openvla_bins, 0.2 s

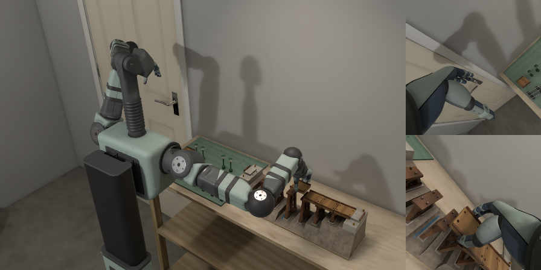R 392 204 1644, 6 85 53, 64 -44 63, 53, tips 13 8 105, 20 74 106, 5 73 105, -8 36 47. L -244 -273 1972, 6 85 52, -60 45 -66, 81, tips 13 10 103, 18 -89 104, 3 -89 105, -11 -90 102. Base. Camera 2092, -6 -85 -52

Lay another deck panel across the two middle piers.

128 131 130 128 128 128 122 128 128 128 128 128 128 128 128 128 128 128 128 128 128 128 128 128 128 255 128 128 128 128 128 128 128 128 128 128 128 128 128 128 128
